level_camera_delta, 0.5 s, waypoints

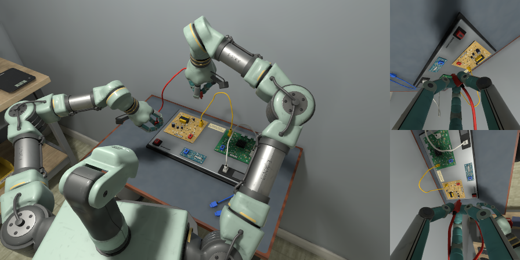R 23 513 698, 2 95 32, -95 11 -28, 7, tips 0 -10 147, 6 11 146, -6 10 146. L -145 705 734, 44 85 30, -60 3 80, 6, tips 0 14 149, -2 -7 142, -12 -4 148. Base. Camera 1744, 1 71 71, 100 -1 0

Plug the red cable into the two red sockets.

R459410458492420508519t500536469i487475485m512471484 L518450444505555482516t500464476i495522490m519521484 B500500500
